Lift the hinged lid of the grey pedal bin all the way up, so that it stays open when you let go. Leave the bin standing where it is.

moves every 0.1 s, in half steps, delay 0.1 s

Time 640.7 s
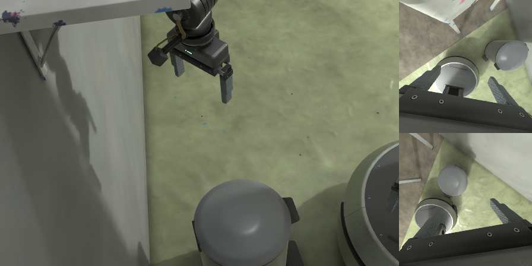C554 R481697425500600500423500564110e499603477 L573709350500600500423500564110e648647359

hold
R500502500 L500502500
R500508500e500510500 L500510500e500510500
R502520500e500520500 L500520500e500520500
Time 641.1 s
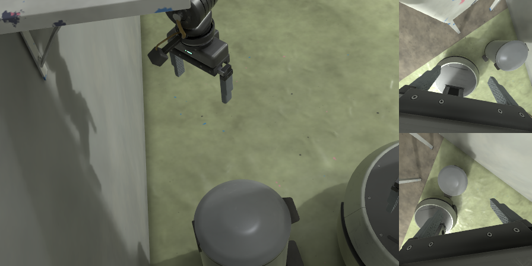C554 R481697425500600500423500564110e499603477 L573709350500600500423500564110e648647359

R502528500e500530500 L502528500e500532502
R500536500e500538500 L500536500e500538500
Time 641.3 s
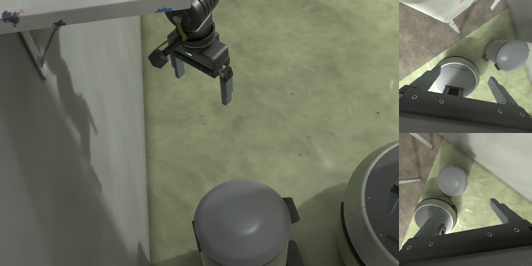C554 R481699425500600500423500564110e499605477 L573712350500600500423500564110e648649359

R500546500e500544498 L500546500e500542498
R500554498e502548496 L500554500e500542496
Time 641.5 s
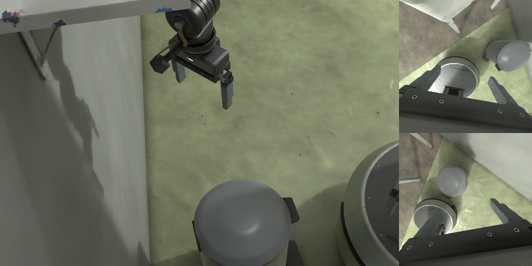C554 R481703425500600500423500564110e499609477 L573715350500600500423500564110e648653359

R500552498e502548496 L500552500e500542496
R500544500e500544500 L500544500e500542498
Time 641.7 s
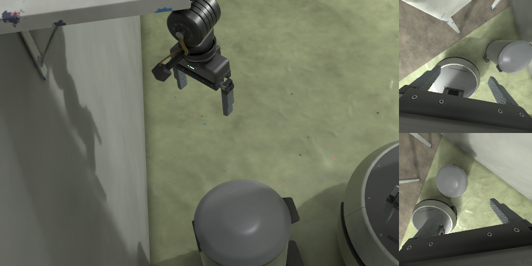C554 R481709425500600500423500564110e499614477 L573721350500600500423500564110e648657359

R500540502e500540502 L500540500e500542500
R500538502e500540502 L502538500e502542502
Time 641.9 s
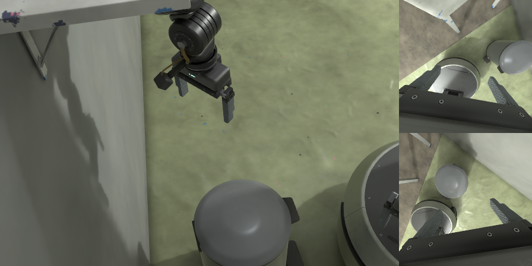C554 R481714425500600500423500564110e500619477 L573726350500600500423500564110e648662358

R500540500e500540500 L502540500e502542500
R500540500e500540500 L500540500e500542500
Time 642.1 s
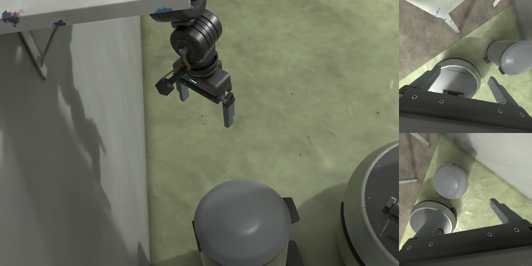C554 R481718425500600500423500564110e500623477 L573730350500600500423500564110e648666358

R500542498e500542500 L500542498e500542500
R500540500e500542500 L500542500e500542500
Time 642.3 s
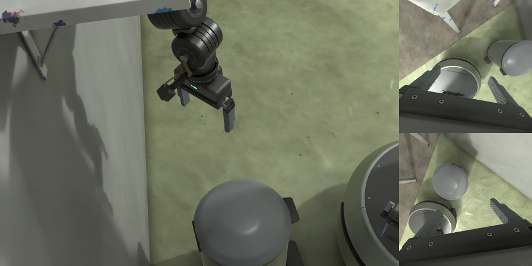C554 R481722425500600500423500564110e500627477 L573735350500600500423500564110e648671358

R500542500e500542500 L500542500e500542500
R500540500e500542500 L500540500e500542500
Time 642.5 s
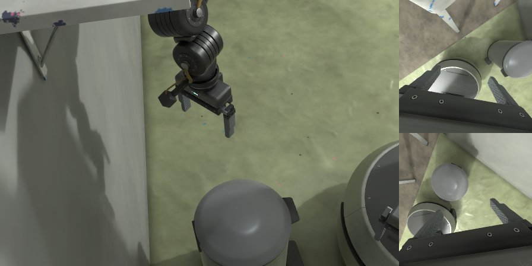C554 R481727425500600500423500564110e500632477 L573739350500600500423500564110e648675358

R500542500e500544500 L500544500e500544500
R500542500e500544500 L500544500e500544500
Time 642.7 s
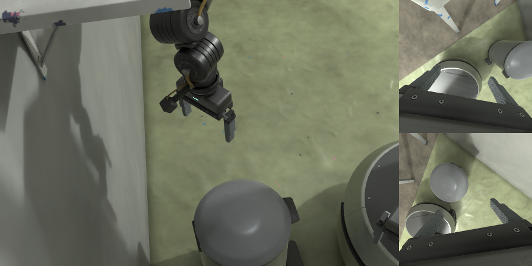C554 R481731425500600500423500564110e500636477 L573744350500600500423500564110e648680358

R500542500e500542500 L502542500e500544500
R502542500e500542500 L500540500e500544500
